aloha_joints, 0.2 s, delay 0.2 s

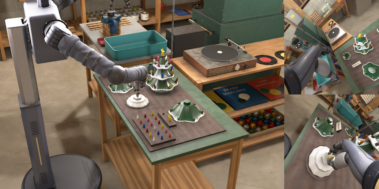R joints 54 36 -86 80 90 -39 -45, 511 -98 875, 0 -1 -100, 23 97 -1, 14, tips 14 31 124, 23 60 125, 6 60 125, -10 42 56, -22 42 51. L joints 83 54 -52 115 68 -100 51, 520 241 1308, 0 0 -100, -100 0 0, 96, tips 15 12 123, 21 -106 124, 4 -106 125, -13 -107 122, -28 -104 102. Torso joints 853. Base. Camera -143 -1928 2037, 30 80 -52, 94 -35 -1
[1.447, 0.936, -0.902, 2.006, 1.184, -1.751, 0.885, 1.00, 0.015, 0.012, 0.123, 0.021, -0.106, 0.124, 0.004, -0.106, 0.125, -0.013, -0.107, 0.122, -0.028, -0.104, 0.102, 0.948, 0.626, -1.502, 1.395, 1.573, -0.678, -0.781, 0.14, 0.014, 0.031, 0.124, 0.023, 0.060, 0.125, 0.006, 0.060, 0.125, -0.010, 0.042, 0.056, -0.022, 0.042, 0.051, 0.853, 0.000, 0.000, 0.000]

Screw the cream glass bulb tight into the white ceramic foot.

[1.444, 0.939, -0.903, 2.009, 1.183, -1.748, 0.886, 1.00, 0.015, 0.012, 0.123, 0.021, -0.106, 0.124, 0.004, -0.106, 0.125, -0.013, -0.107, 0.122, -0.028, -0.104, 0.102, 0.827, 0.675, -1.429, 1.593, 0.827, -0.633, 0.238, 0.01, 0.016, 0.046, 0.119, 0.022, 0.051, 0.122, 0.005, 0.052, 0.121, -0.010, 0.043, 0.056, -0.021, 0.041, 0.051, 0.854, 0.000, 0.000, 0.000]
